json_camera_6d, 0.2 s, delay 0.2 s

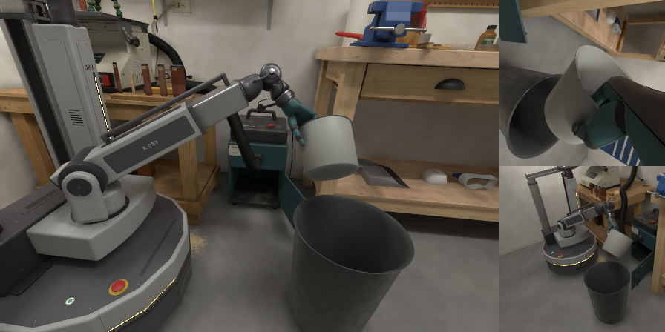R 170 -72 694, 9 93 -35, 87 10 48, 0, tips 14 41 122, 21 55 121, 5 51 122, -12 54 119, -27 55 107. Camera 842, 4 -89 -45
{"arm": {"position": [0.170, -0.072, 0.694], "rotation": [-0.486, 0.345, 0.803, 0.870, 0.102, 0.483], "gripper": 0.000, "thumb": [0.014, 0.041, 0.122], "index": [0.021, 0.055, 0.121], "middle": [0.005, 0.051, 0.122], "ring": [-0.012, 0.054, 0.119], "little": [-0.027, 0.055, 0.107]}}

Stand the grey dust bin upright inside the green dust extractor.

{"arm": {"position": [0.135, -0.086, 0.770], "rotation": [-0.602, 0.041, 0.797, 0.779, -0.189, 0.598], "gripper": 0.000, "thumb": [0.014, 0.071, 0.104], "index": [0.020, 0.042, 0.116], "middle": [0.005, 0.043, 0.117], "ring": [-0.011, 0.048, 0.116], "little": [-0.026, 0.057, 0.107]}}
